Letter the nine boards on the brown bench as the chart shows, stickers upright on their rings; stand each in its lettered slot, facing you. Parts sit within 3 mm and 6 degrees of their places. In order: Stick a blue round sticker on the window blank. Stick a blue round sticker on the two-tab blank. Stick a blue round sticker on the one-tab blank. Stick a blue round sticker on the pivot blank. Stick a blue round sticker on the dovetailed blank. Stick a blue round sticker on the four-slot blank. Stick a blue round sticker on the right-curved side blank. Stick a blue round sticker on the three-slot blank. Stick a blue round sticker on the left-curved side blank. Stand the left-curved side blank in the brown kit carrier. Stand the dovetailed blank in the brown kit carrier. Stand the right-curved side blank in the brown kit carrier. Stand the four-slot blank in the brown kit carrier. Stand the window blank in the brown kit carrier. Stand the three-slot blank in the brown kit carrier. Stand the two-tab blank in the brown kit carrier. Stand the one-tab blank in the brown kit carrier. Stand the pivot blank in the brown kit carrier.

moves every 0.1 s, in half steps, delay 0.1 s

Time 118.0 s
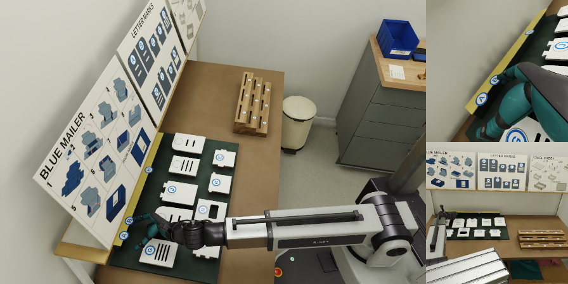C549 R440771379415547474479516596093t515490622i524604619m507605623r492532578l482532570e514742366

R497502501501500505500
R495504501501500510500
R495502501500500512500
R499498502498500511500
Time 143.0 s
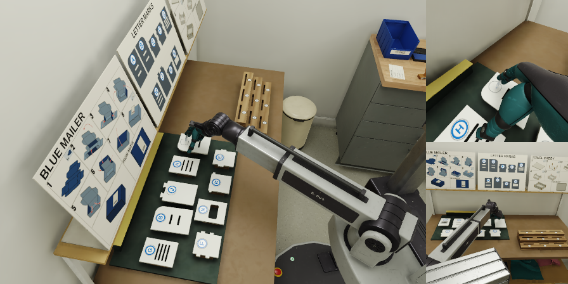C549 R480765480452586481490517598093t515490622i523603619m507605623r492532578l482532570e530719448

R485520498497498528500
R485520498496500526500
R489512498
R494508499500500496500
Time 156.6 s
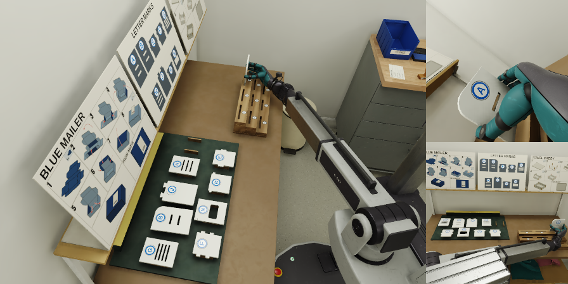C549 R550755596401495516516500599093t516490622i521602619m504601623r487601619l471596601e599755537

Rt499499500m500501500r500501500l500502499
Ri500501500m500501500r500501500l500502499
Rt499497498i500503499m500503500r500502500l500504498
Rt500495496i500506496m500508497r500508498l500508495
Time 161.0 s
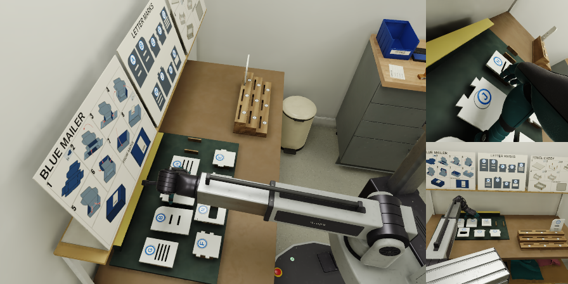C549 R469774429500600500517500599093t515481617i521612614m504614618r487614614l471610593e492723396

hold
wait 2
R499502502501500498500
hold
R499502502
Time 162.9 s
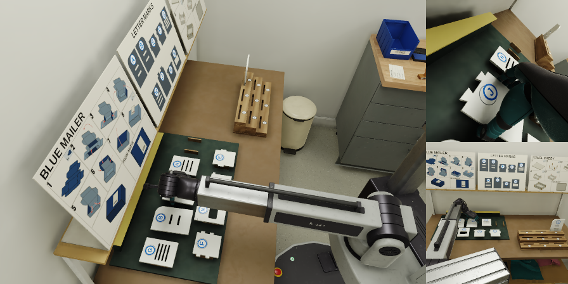C549 R470780430501600500517500599093t515492622i521600620m504598623r487598620l472599600e492728397

Rt500509501i500496501m500497500
Rt500514503i500493502m500494500r500498500l500498501
Rt500512503i500491503m500491500r500497501
Rt500514502r500496501l500497501
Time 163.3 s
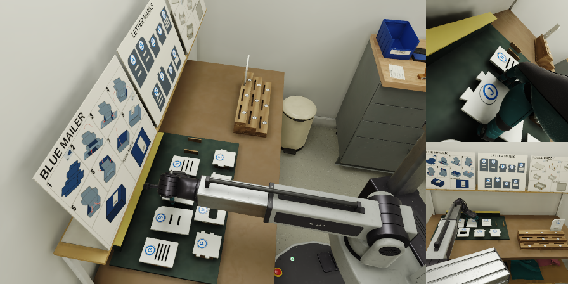C549 R469780430501600500517500599091t515493622i521600620m504598623r487598619l472596602e492728397

R508488514501500505500t500515502l500497501
R519468530502500513500t500517502i500494501r500499500
R538456558505500519500
R551456582506500525500
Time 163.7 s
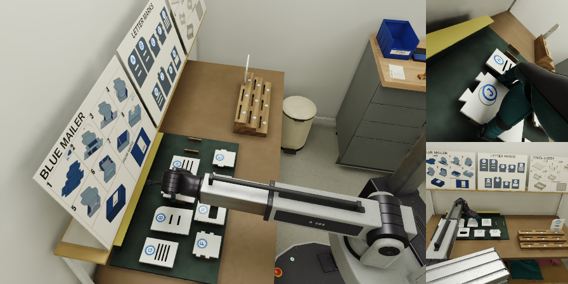C549 R471776433496600500517500599090t515492622i521598621m504596623r487596620l472592603e496725399

R560460597508500528500
R565464605507500530500
R565468609509500531500
R562470610508500533500
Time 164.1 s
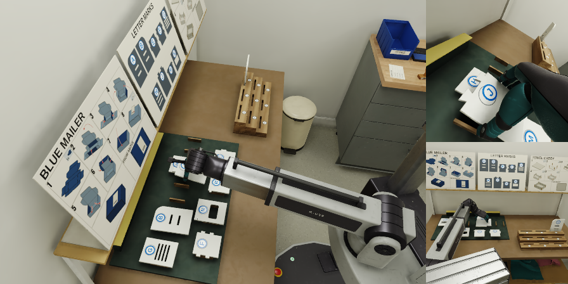C549 R484767456473596505517499599090t515492622i521598621m504597623r487597620l472592603e522720418

R561472612508500533500
R561474612510500534500
R561474612510500534500
R560474613510500534500
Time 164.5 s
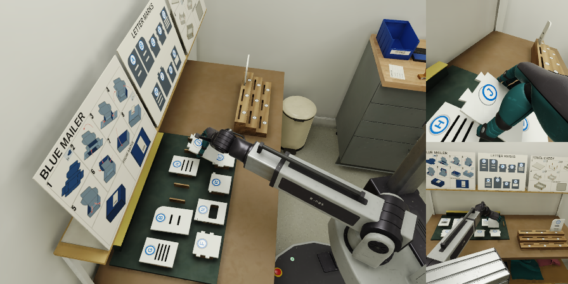C549 R497760480451586510516498599090t515492622i521598621m504597623r487597620l472592603e543720435

R559474615510502534500
R558476612510502534500
R558474612508500533500
R557474614508500533500
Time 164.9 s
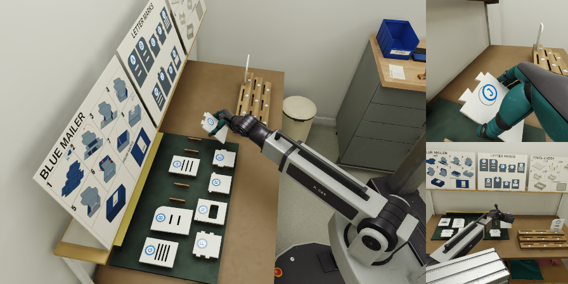C549 R509754504431571515517496598090t515492622i521598621m504597623r487597620l472592603e560723453

R557474614509502531500
R557476614507502530500
R557476614507500527500
R557476614507500527500t499516502i500495501r501498500
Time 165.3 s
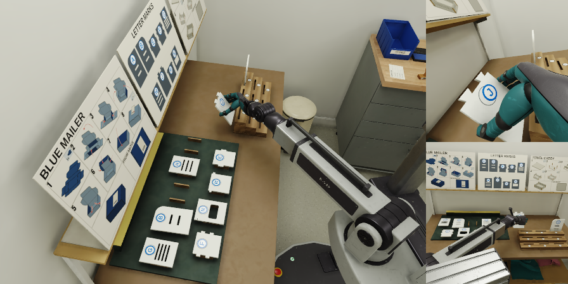C549 R519749526418555517518496598090t515492622i521598621m504597623r487597620l472592603e570725468

R555478606506502525500
R551484597505502522500
R544488582506502518500
R536492568505502515500
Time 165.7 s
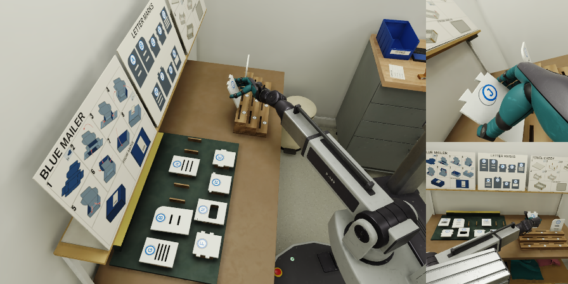C549 R531744549409538519518495598090t514492622i521598621m504597623r488596619l472592603e582728489

R528496554503500511500
R522502544501500510500
R520508533502500508500
R514514523501500505500
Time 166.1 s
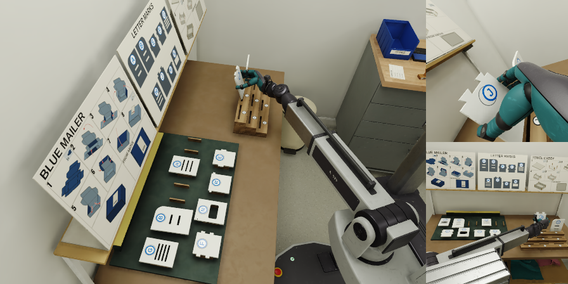C549 R538743563406528520519495598090t514492622i521598621m504597623r488596619l472592603e589732503

R508512514501502503500
Rt501516502i499496501m501493500r500497501
hold
hold
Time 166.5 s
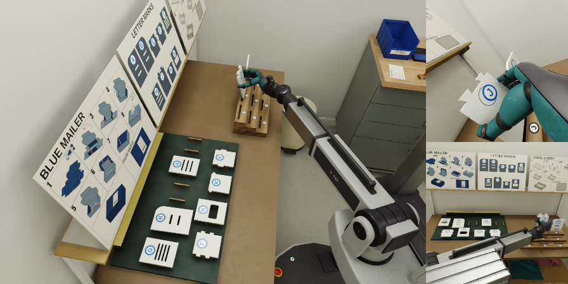C549 R540745566406527520520495598090t514492622i521598621m504597623r488596619l472592603e590734505

Rr500499500
hold
R498498496
R496496495
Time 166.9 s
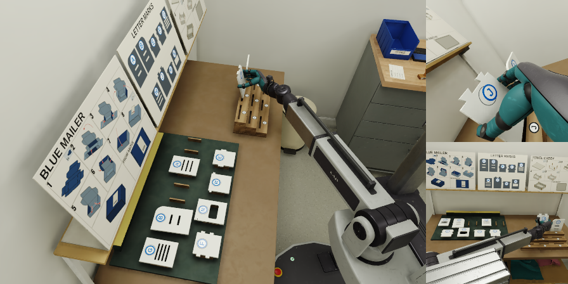C549 R540745566406527520520495598090t515492622i521598621m504596623r488596620l472592603e590734504

hold
R499498497
hold
hold
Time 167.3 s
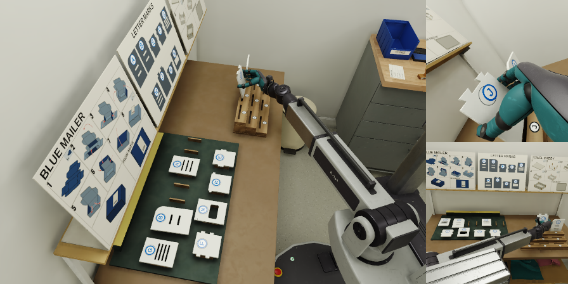C549 R540745565406527520520495598090t515492622i521598621m504596623r488596620l472592603e590734504

R498504499503498502500
R501510498505498503500
R503514499506498501500
R503516499508498502500
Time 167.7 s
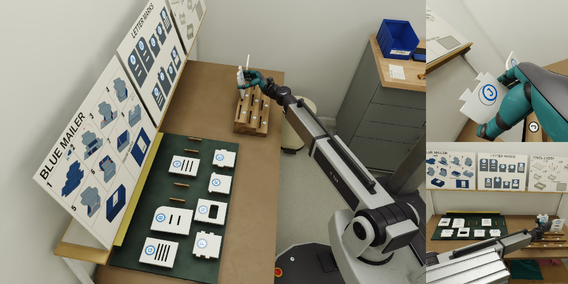C549 R540747565405525520519493598090t515492622i521598621m504596623r488596620l472592603e590736504

R498514499507498504500
R495512497504500505500
R494508494501502505500
R495502490
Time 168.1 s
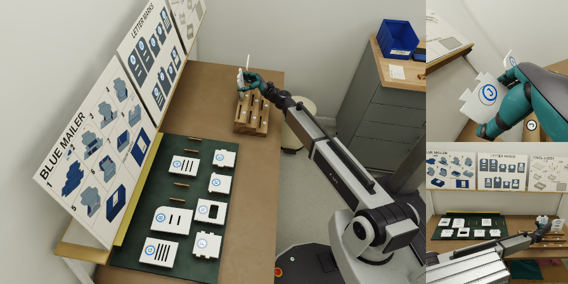C549 R540750565404521520518489598090t515492622i521598621m504596623r488596620l472592603e591741505

R496500491499498502500
R498500499496496502500
R500502504493496503500t501515502i501496501r499497501
R500502504492496502500
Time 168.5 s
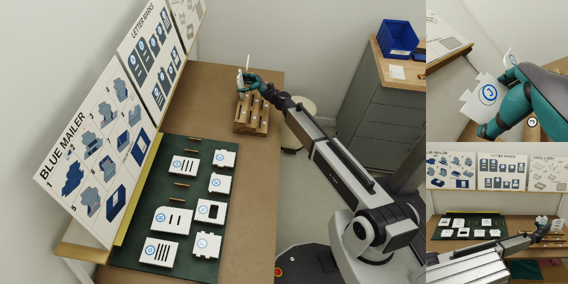C549 R540750565404519519517491598090t515493622i521598621m504597623r488597619l472592603e591742504

R506504501494496510500
R514508499499498521500t500515502i500496501m500493501r500499500
R514508497501500517500
R507504497
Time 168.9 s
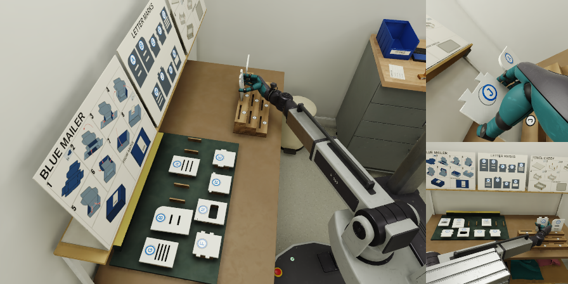C549 R542752565402510516516496599090t515492622i522598621m504597623r487597620l472592603e594747506

R501498498501500503500
hold
hold
R503504499501500505500
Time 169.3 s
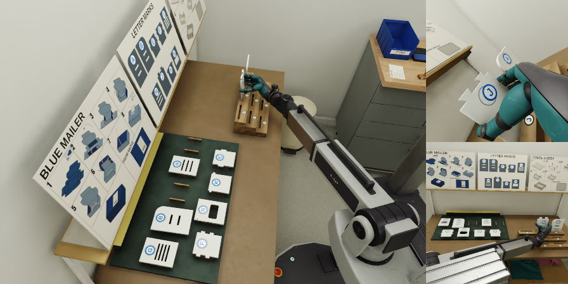C549 R542752565402508516516496599090t515492622i522598621m504597623r487597620l472592603e594747506

R508512498503502511500
R508514498502500513500
R507512497502500513500t500511502i500497501m500494500
R504506498502500508500t500504501i500499500m500498500r500499500
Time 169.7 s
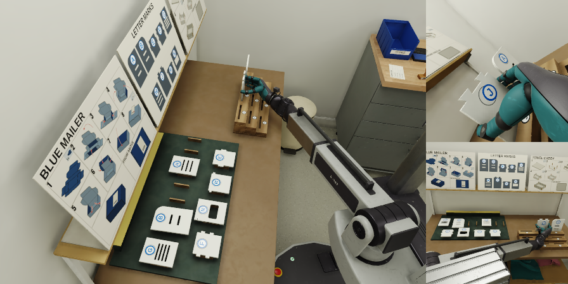C549 R544754566401499517517496599090t515492622i522598621m504597623r487597620l472592603e595753506

R499504497t499500500i500501500m500501500r500501500
Rt500499500l500501499
Ri500501500m500501500r500502500l500502499
Rt500499500i500501500m500501500l500502499
Rt500498499i500503499m500503500r500503500l500504498
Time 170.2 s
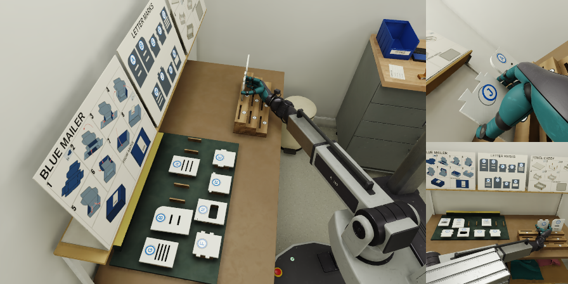C549 R544755565401498517517496599093t515490622i522600620m504598623r487598620l472593602e595754506

Rt500495497i500507497m500509499r500505500l500509495
Ri500506497m500509498r501507499l500510494
Rt500498499r501508498
hold
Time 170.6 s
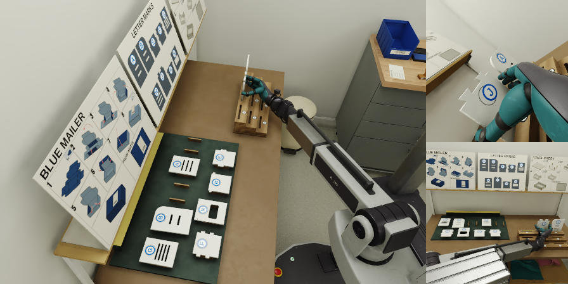C549 R544755565401498517517496599093t515486619i522606618m504607622r488606619l472604596e595754506

Rt500501501l500501500
Rl500499501
R499498497l500499501
R516494493l500501500
R539488489499500497500l500501500
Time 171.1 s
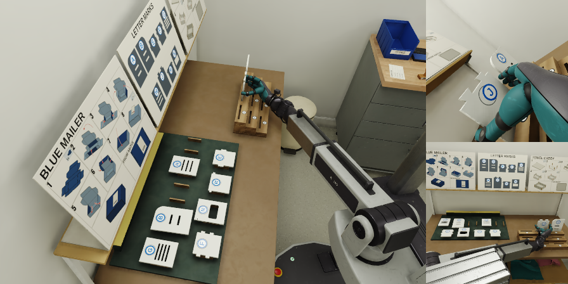C549 R545755565401498517517496599093t515487620i522607617m504608621r488609618l472604597e596754506

R556480466498500487500
R563474438496500476500
R535474407494500468500
R494480386493500461500i500501500m500501500
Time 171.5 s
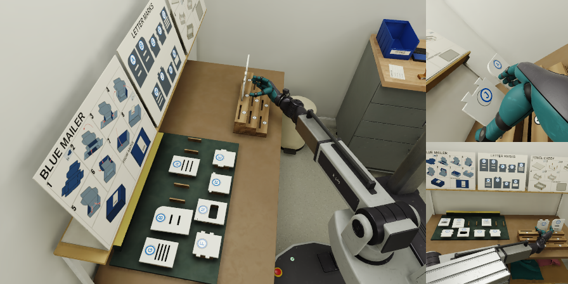C549 R555751558402507517517496599093t515487620i522607617m504608621r488609618l472605596e605747499

R456486380493500461500t500497498i500503498m500504498r500503498l500503498
R435494384494500464500
R421500391495500466500
R415502397495498469500
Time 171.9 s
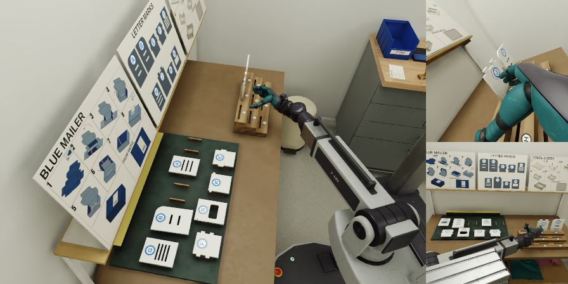C549 R547750531409537516516497599093t515484619i522609615m504612620r488612616l472607595e596732469

R414504399496498472500
R412506398495498474500
R411508400495498474500
R411508400495500474500
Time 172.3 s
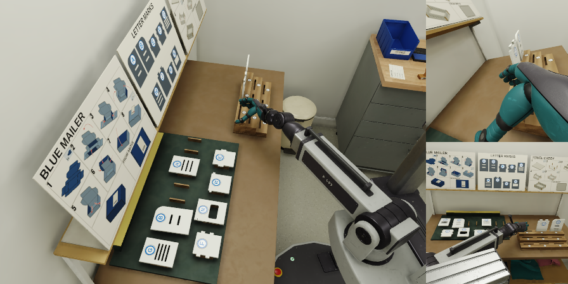C549 R532752512417553515515497599093t515484619i522610615m504612619r488612616l472608594e583728456

R414510399497500475500
R416512400496500476500
R415512397496498476500
R418512396496498476500
